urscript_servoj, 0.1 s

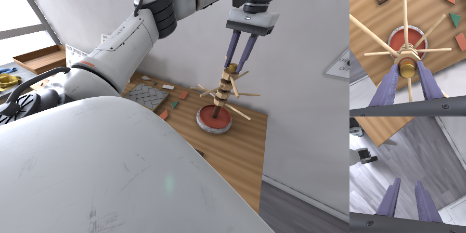R joints 119 42 -93 88 111 -106 -20, 470 -235 363, 0 0 -100, 93 -37 0, 32. L joints 109 32 -91 54 -82 107 -153, 581 290 331, 0 0 -100, -6 100 0, 40. Torso joints 391. Base. Head 53 49. Camera 117 62 557, 40 53 -75, 80 -61 0
servoj([2.0704, 0.7355, -1.6318, 1.5293, 1.9383, -1.8560, -0.3520]) # right
rq_move(192) # right
servoj([1.8957, 0.5503, -1.5860, 0.9426, -1.4350, 1.8589, -2.6728]) # left
rq_move(176) # left
set_torso([0.391])
set_base([0.000, 0.000, 0.0000])
set_head([0.9195, 0.8490])

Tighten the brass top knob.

servoj([1.8958, 0.5505, -1.5861, 0.9435, -1.4351, 1.8586, -2.6684]) # left
set_base([0.000, 0.000, 0.0001])
